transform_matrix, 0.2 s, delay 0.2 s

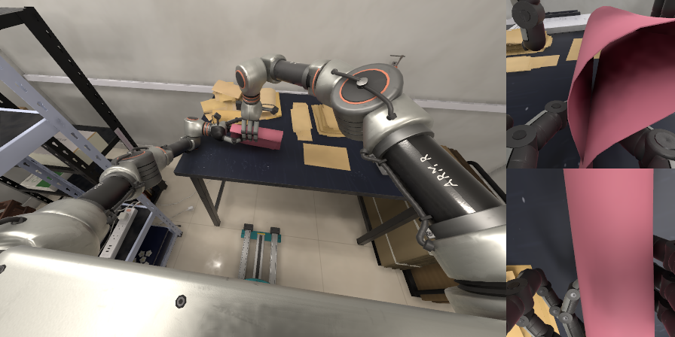R 685 85 865, 16 -1 -99, -99 5 -16, 82, tips 0 -51 145, 23 49 147, 0 49 147, -23 49 147. L 693 124 818, -2 -99 -10, -99 3 -15, 2, tips 0 10 146, 23 -87 140, 0 -9 147, -23 -74 147. Camera 122 9 1320, 61 8 -79, 13 -99 0
right matrix: -0.053 -0.986 0.160 0.685 -0.999 0.053 -0.007 0.085 -0.002 -0.160 -0.987 0.865; gripper: 0.082; thumb: 0.000 -0.051 0.145; index: 0.023 0.049 0.147; middle: 0.000 0.049 0.147; ring: -0.023 0.049 0.147
left matrix: -0.148 -0.989 -0.017 0.693 -0.098 0.032 -0.995 0.124 0.984 -0.145 -0.102 0.818; gripper: 0.002; thumb: 0.000 0.010 0.146; index: 0.023 -0.087 0.140; middle: 0.000 -0.009 0.147; ring: -0.023 -0.074 0.147

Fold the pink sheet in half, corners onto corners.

right matrix: -0.045 -0.992 0.119 0.676 -0.999 0.045 -0.002 0.081 -0.003 -0.119 -0.993 0.867; gripper: 0.083; ring: -0.023 0.049 0.146
left matrix: -0.143 -0.990 -0.018 0.693 -0.098 0.033 -0.995 0.124 0.985 -0.141 -0.102 0.815; gripper: 0.000; thumb: 0.000 0.009 0.145; index: 0.023 -0.086 0.140
